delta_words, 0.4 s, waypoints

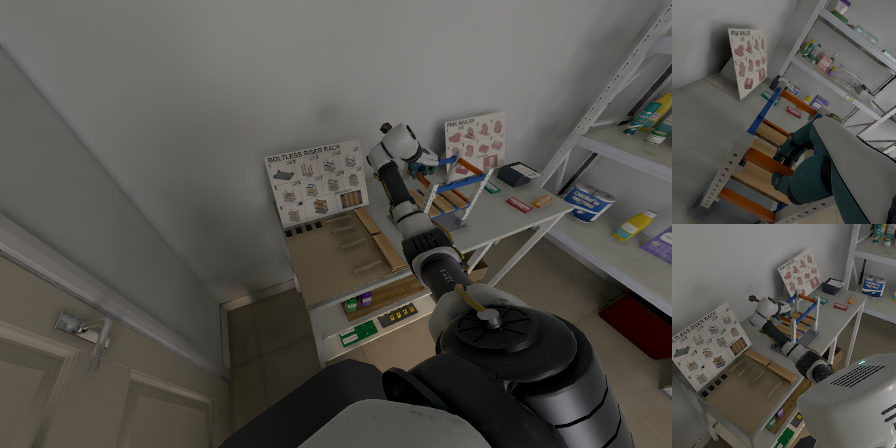R 284 438 671, 13 97 20, 90 -20 38, 7, tips 14 35 124, 23 57 125, 6 58 126, -10 43 55, -22 42 50. Base. Camera 712, 0 71 70, 100 0 0

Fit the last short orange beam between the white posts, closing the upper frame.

R left 3 down 7 near 2 cw 1 close 7t502516494i498491497m499491496r500500500l501500500 B500500500
